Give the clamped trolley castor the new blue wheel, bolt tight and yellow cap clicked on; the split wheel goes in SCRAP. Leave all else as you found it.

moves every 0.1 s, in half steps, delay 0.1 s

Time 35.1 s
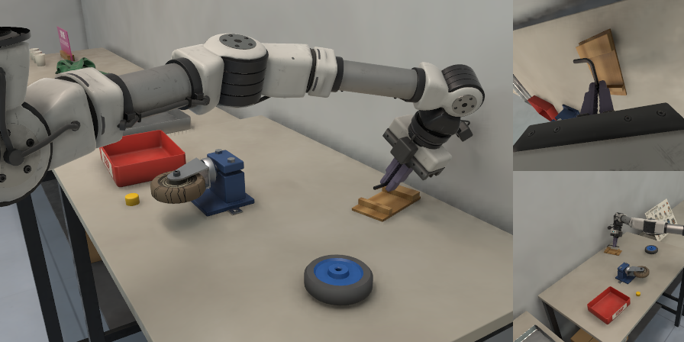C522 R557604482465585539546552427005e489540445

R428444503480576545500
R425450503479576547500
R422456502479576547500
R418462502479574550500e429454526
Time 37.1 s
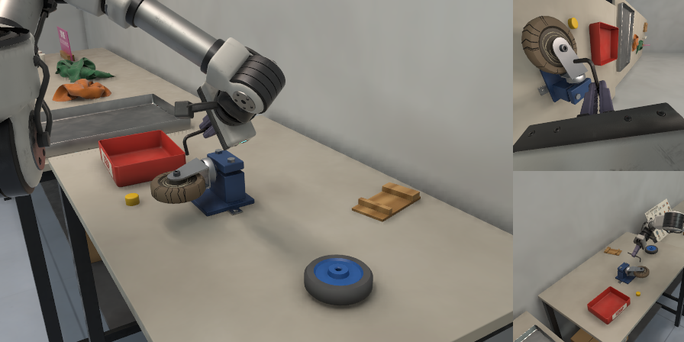C522 R474577484459551575467415540005e420502457

R496530500
hold
hold
hold
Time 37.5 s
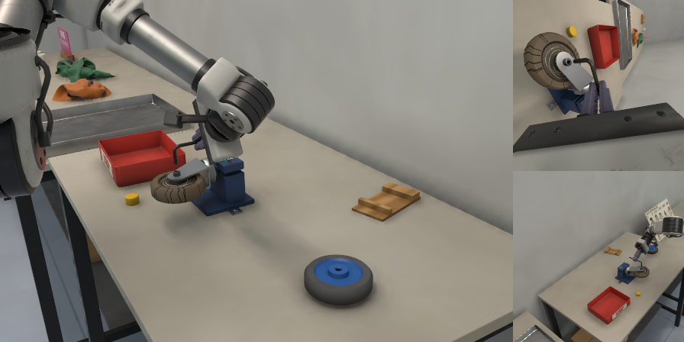C522 R471582484459550576476413544005e419506458

hold
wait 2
R500510500
R500518500
R502516499
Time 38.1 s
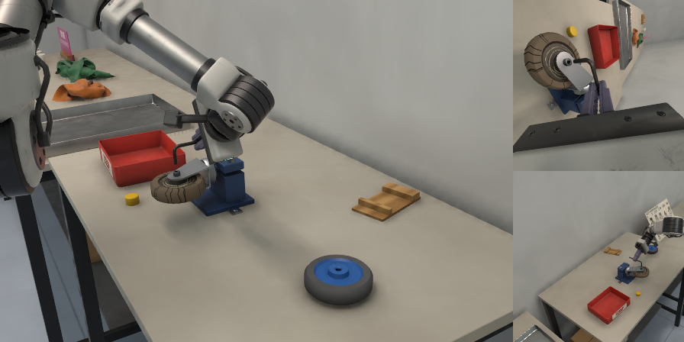C522 R471583484459550576476413544005e420506459

hold
R500500500
hold
hold
R498504501
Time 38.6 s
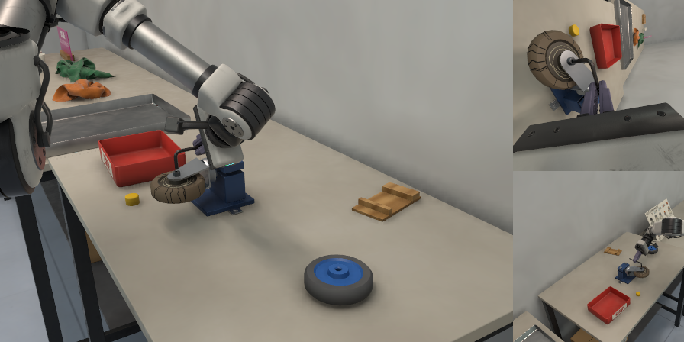C522 R471585484459550576476413544005e420507459

R498508501
R498510501
hold
R503502498500510500500
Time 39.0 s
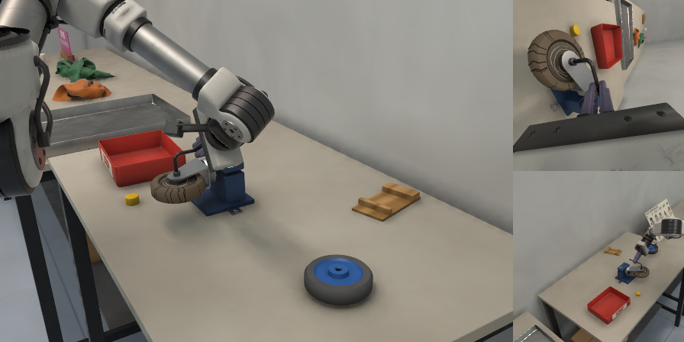C522 R471586485459550576476413544005e421508459

R504502495500514500500
R498502501500496500500
R493502509500474500500
R498502504500488500500
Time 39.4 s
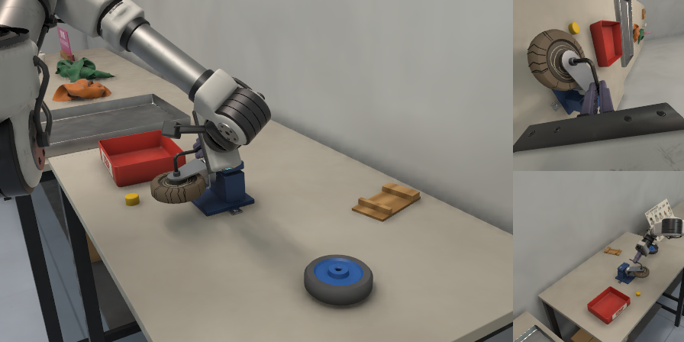C522 R471586485459550576476413544005e420508459

R504500495500514500500e489496497
R504498495502514499500
R500500500500498500500
hold
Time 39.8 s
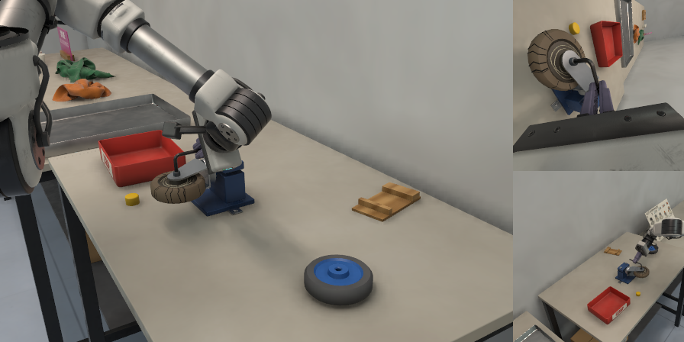C522 R471586484461550577477413544005e420508460

hold
R500498500
hold
hold
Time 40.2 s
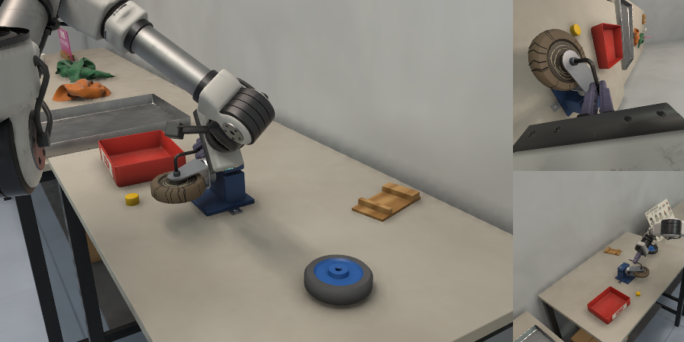C522 R471586485459550576476413544005e421509460

hold
R500502500
hold
R499502503500494500500
R496500505500486500500
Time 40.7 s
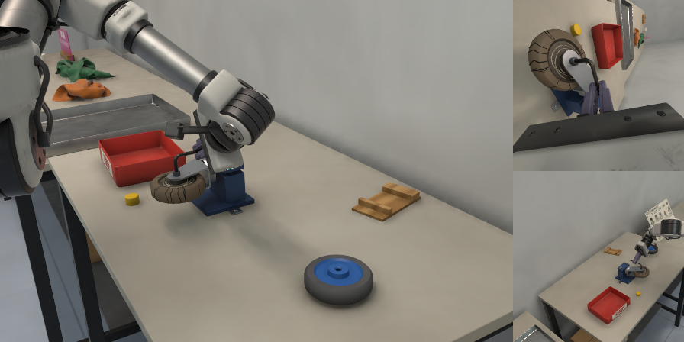C522 R471587485459550576476413544005e421509460

R493500509500476500500
R490500511500466500500
R485500514500458500500
R482502517502454499500e530504503
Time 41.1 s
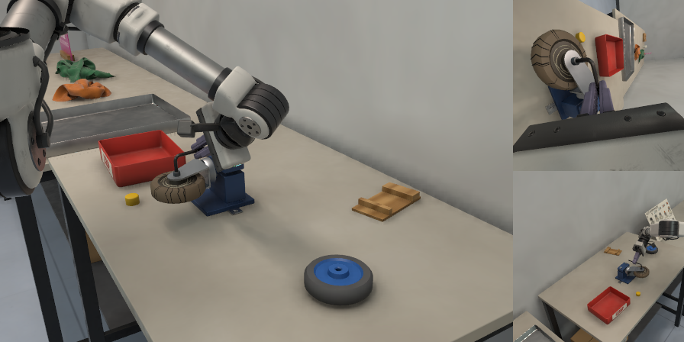C522 R470587485445550567469414539006e424511461

R479504519503454501500e532492499
R476504519503454501500e532484495
R475504517502454499500e522498498
R476504514502454499500e513508502
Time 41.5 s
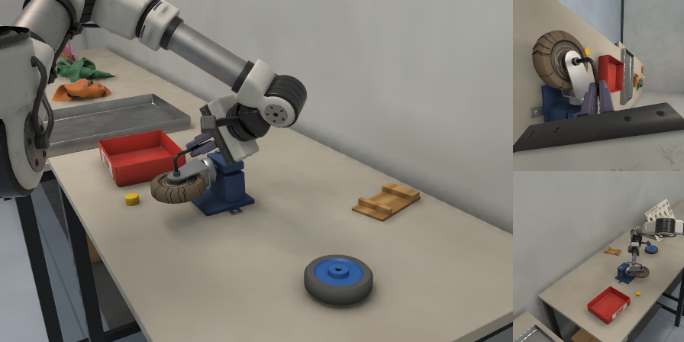C522 R467586488427550546458413528006e431511461

R475504513503456501500e514504501
R477504509503458501500e516500500
R480502505502458499500e510504501
R483500503502460499500e508506502
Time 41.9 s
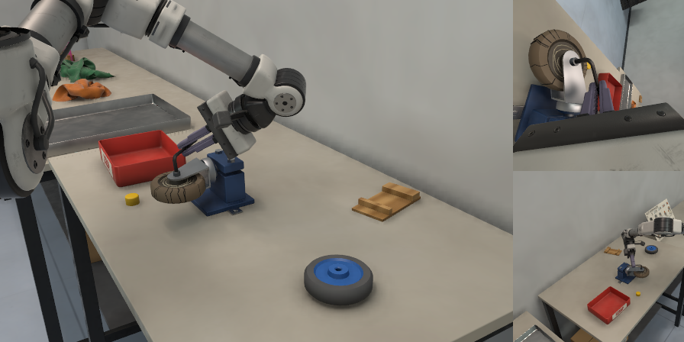C522 R462587489416550522452413513006e434512461

R486500504503470501500e507502500
R492500502503482501500e509498499
R495500503503492501500
hold
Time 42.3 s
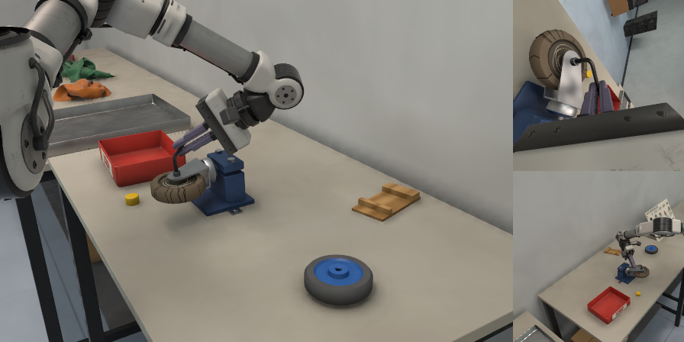C522 R460587489414550506450413503006e436513462

hold
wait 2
R502500503499504503500
R504500502499508505500
R504500502499510505500e515496498
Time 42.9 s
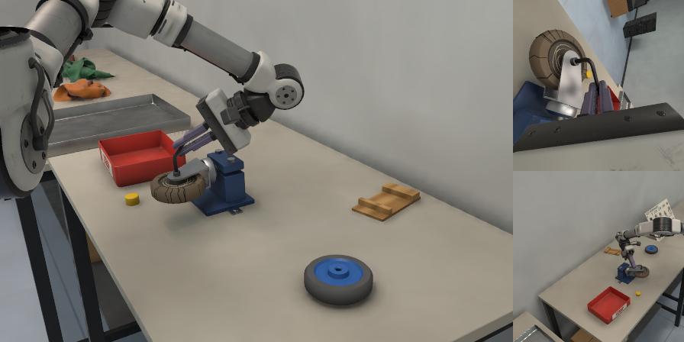C522 R460587489413549506451413504005e436513462

R504500502499510505500
R503500501498508504500
hold
R500498500
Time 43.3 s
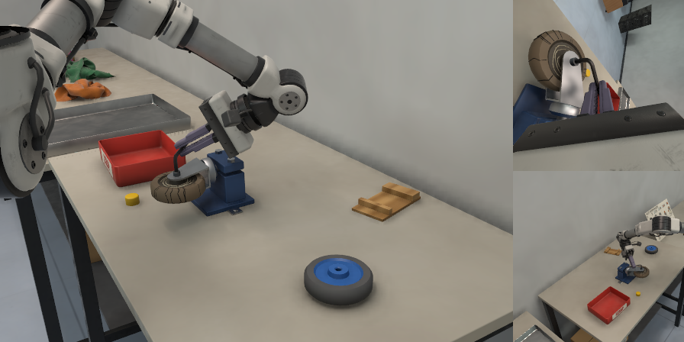C522 R461587489412546510454411508005e438512461

R500496500501502502500
R500494500
R500494500500502500500
R498492501
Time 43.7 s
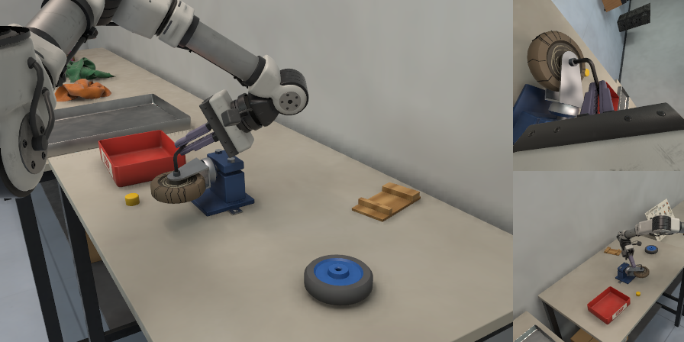C522 R461586489412546511455411508005e439512461

R498492501500498500500
Re504492495
hold
hold
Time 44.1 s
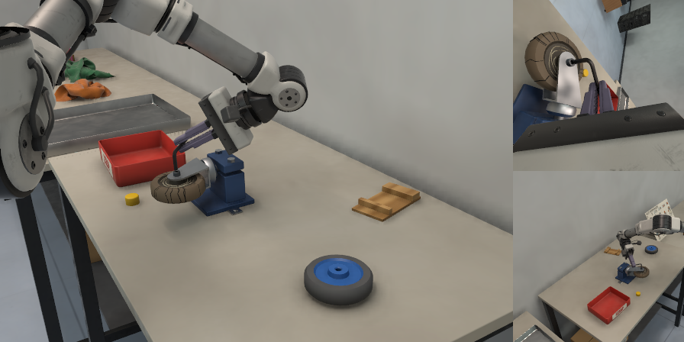C522 R461585490412546510455411508005e438511461

hold
hold
R502480499502500499500
R506462499505498497500e502470487
R527452498518492491500e510462482
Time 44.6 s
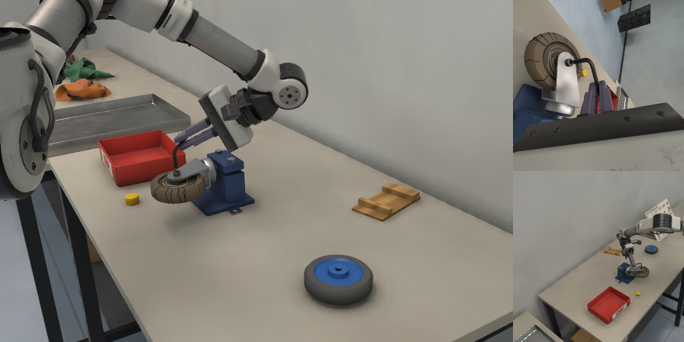C522 R461582489412546511454411507005e439509460

R552458497536484486500
R583470495556474476500
R607484492567466467500
R622496490571460463500
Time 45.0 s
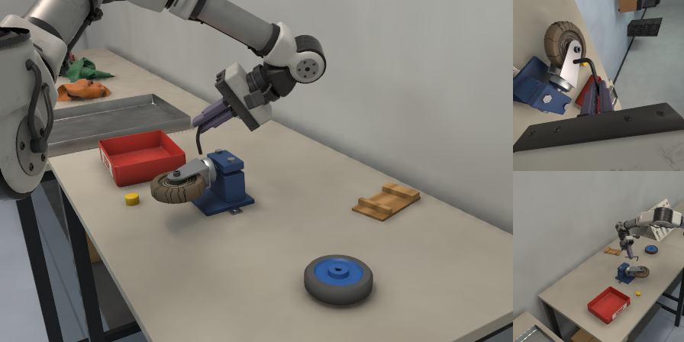C522 R473575489417554514444420476005e443503457

R629502491570456461500
R629506491570452461500
R628506492567450460500
R627508490563448458500
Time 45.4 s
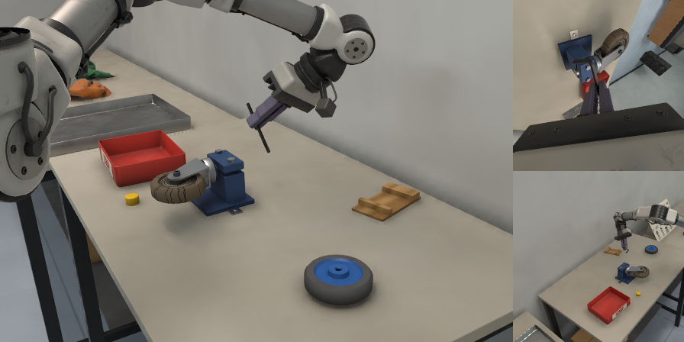C522 R499575486429567519444461427005e456505454

R625514491562448456500
R623526492560444455500
R617538493557442455500
R612554492553440452500
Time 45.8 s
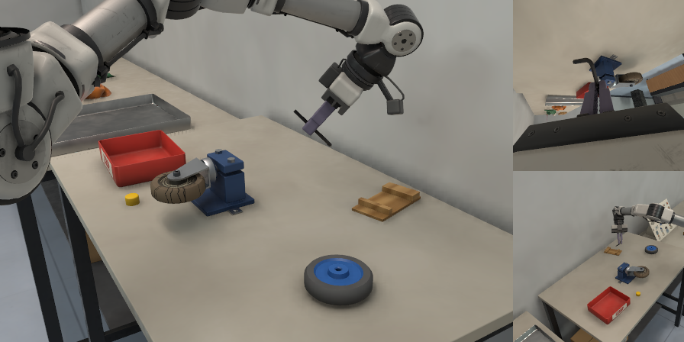C522 R525578484443578525473511404005e471509450

R605568493550440451500
R604578494547438449500e550558486
R601584494542438449500e547566486
R592588494537440452500
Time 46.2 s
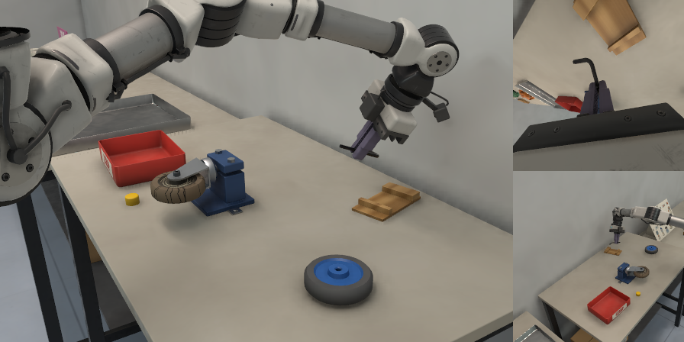C522 R546592483459585532523543413005e483519446

R581586496532446456500
R553572499521464469500
R525556499510484485500
R505532501
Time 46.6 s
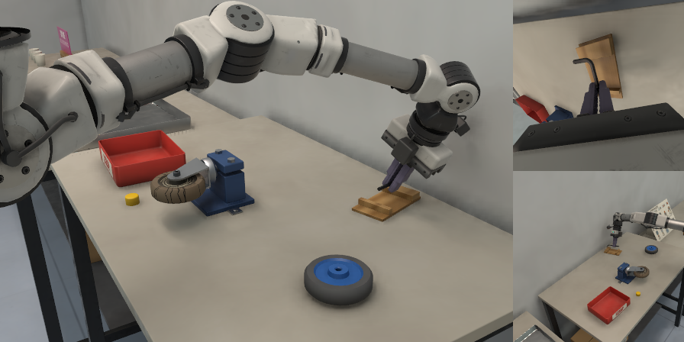C522 R560607482471588536560547435005e492531442

R501514502502500499500
hold
hold
hold
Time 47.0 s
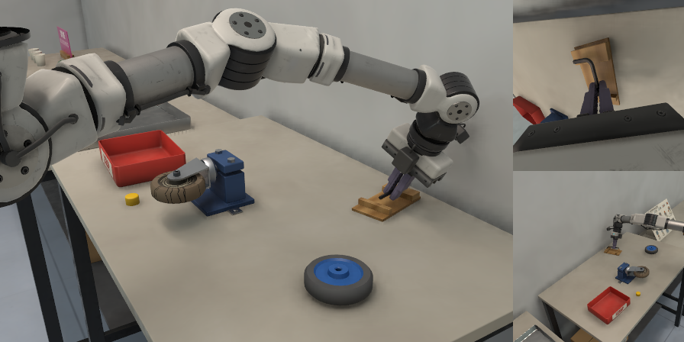C522 R561610482471588537560547435005e492533441

R500508500497498499500
R500518500
R500522500
R500518500
R500510500
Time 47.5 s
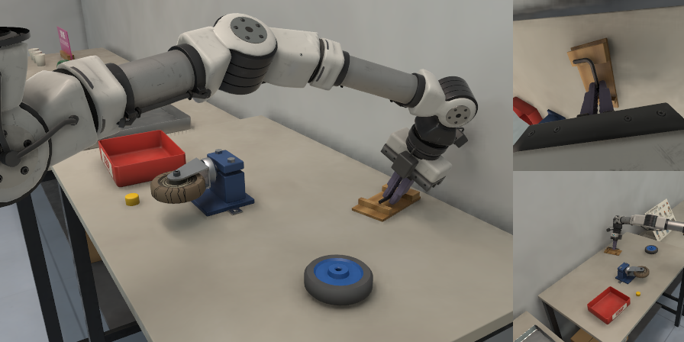C522 R561613482471589536561546435005e493535441

R500506500499500498510
R500504500497500499508
hold
hold
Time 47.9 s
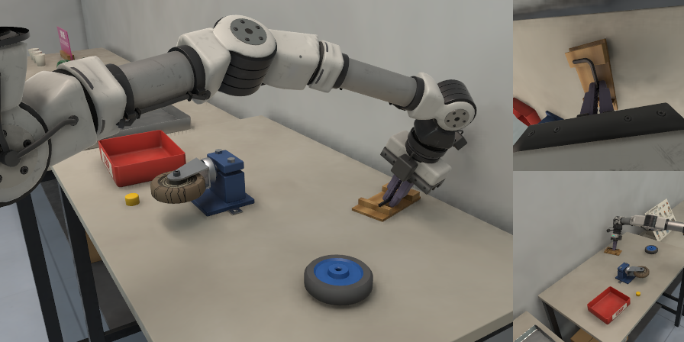C522 R561614482472589536562545435005e492536441

hold
hold
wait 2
R503490493
R509472488500502500511
